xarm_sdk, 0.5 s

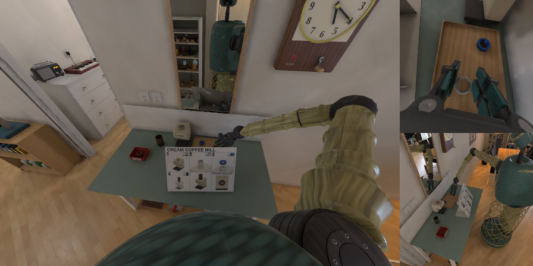R 699 -397 843, 39 42 -82, 74 -67 0, 37. Base. Head -21 44. Camera 127 -31 1628, 67 -26 -70, -36 -93 0
arm.set_servo_cartesian([698.7, -397.3, 843.4, 179.9, -35.0, 47.7])
arm.set_gripper_position(283)
base.move(0.0, 0.0, 0.0)
head.move(-21.3, 44.2)

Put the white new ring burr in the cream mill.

arm.set_servo_cartesian([723.6, -369.2, 867.8, 180.0, -35.0, 40.8])
arm.set_gripper_position(210)
head.move(-21.2, 44.2)
